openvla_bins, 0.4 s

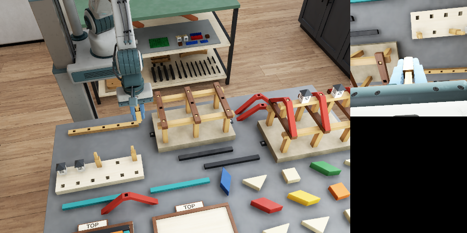R -126 -4 1024, 3 69 72, -98 16 -11, 17. Base. Camera 1816, -4 -69 -73

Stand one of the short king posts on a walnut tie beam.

205 92 146 128 129 129 1 128 128 128
